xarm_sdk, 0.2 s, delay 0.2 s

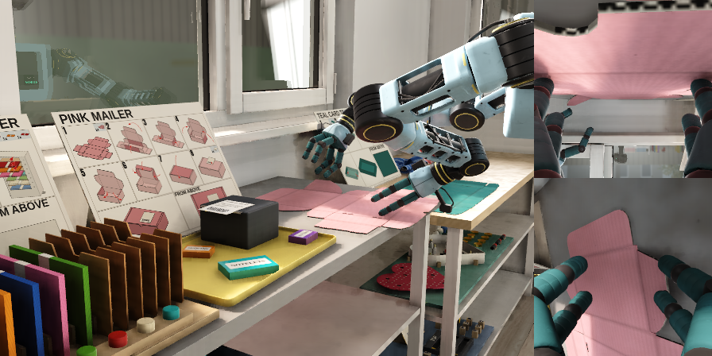R 661 -146 74, 31 60 -74, -11 -75 -65, 60, tips 19 -38 131, 19 38 131, -19 38 131, -19 -38 131. L 388 -27 28, 83 2 -55, -2 100 0, 112, tips 18 66 131, 19 -67 131, -19 -66 132, -19 66 131. Base. Camera -120 1266 344, 55 -81 -19, -83 -56 0
right.set_servo_cartesian([661.0, -146.0, 74.1, -138.5, -9.6, -16.4])
right.set_gripper_position(455)
right.move_thumb(18.6, -38.0, 131.0)
right.move_index(18.6, 38.0, 131.3)
right.move_middle(-18.6, 37.8, 131.3)
right.move_ring(-18.6, -38.0, 131.3)
left.set_servo_cartesian([388.4, -27.1, 28.0, 179.8, 56.6, -179.0])
left.set_gripper_position(850)
left.move_thumb(18.5, 66.2, 131.0)
left.move_index(18.6, -67.3, 130.5)
left.move_middle(-18.6, -65.6, 131.5)
left.move_ring(-18.6, 65.9, 131.0)
base.move(0.0, 0.0, 0.0)

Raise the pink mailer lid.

right.set_servo_cartesian([662.2, -171.3, 42.9, -131.7, -9.8, -16.1])
right.set_gripper_position(457)
right.move_thumb(18.6, -38.1, 131.0)
right.move_index(18.6, 38.2, 131.3)
right.move_middle(-18.6, 37.7, 131.5)
right.move_ring(-18.6, -38.2, 131.3)
left.set_servo_cartesian([390.1, -28.2, 18.3, 179.8, 56.3, -180.6])
left.set_gripper_position(779)
left.move_thumb(21.9, 58.2, 133.9)
left.move_index(18.6, -69.3, 129.5)
left.move_middle(-18.6, -65.4, 131.5)
left.move_ring(-18.6, 65.9, 131.4)
